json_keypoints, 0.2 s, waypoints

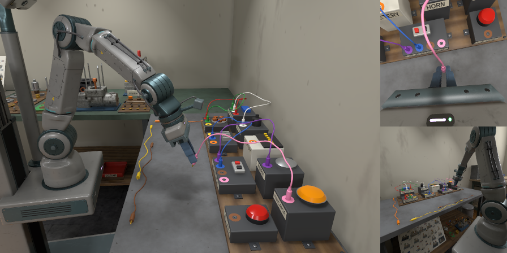R 501 -271 123, 41 -11 -90, -26 -97 0, 10. Camera 366 -942 495, 17 91 -37, 98 -19 0
{"arm": {"points": [451.7, -257.6, 231.7, 505.0, -256.0, 123.2, 497.3, -285.0, 123.1]}}

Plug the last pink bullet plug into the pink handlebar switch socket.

{"arm": {"points": [471.7, -268.5, 214.7, 544.8, -272.8, 119.1, 541.0, -292.5, 119.1]}}
